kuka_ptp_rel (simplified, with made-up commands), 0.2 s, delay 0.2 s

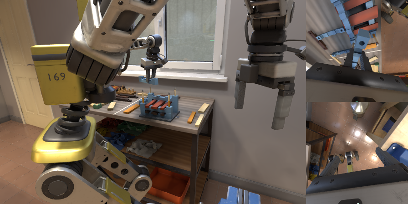R joints -32 131 29 112 -61 69 -142, 398 -284 231, 0 0 -100, 0 -100 0, 110. L joints 79 83 -73 136 -91 110 -18, 273 350 194, -9 25 -96, -94 -34 0, 21. Torso joints 297. Base. Camera 86 -614 402, 19 93 -33, 98 -21 -4

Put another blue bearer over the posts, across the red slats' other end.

R: PTP_REL {A1 0.08, A2 0.02, A3 0.02, A4 0.05, A5 0.02, A6 0.05, A7 0.05}
L: PTP_REL {A1 0.27, A2 -6.18, A3 -0.24, A4 -1.97, A5 2.59, A6 0.15, A7 13.11}
L: GRIP(0.0)
